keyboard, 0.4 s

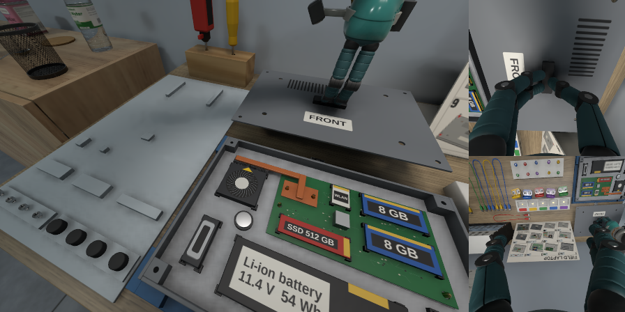R 468 -248 49, 0 100 0, -93 0 37, 126, tips 0 -75 146, 12 74 147, -12 74 147. L 186 166 301, 0 100 0, 36 0 93, 3, tips 0 10 144, 12 -11 146, -12 -11 146. Base. Head 22 49. Camera 237, 0 75 66, 100 0 0

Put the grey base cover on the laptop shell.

L> a35 r14 s94 x3
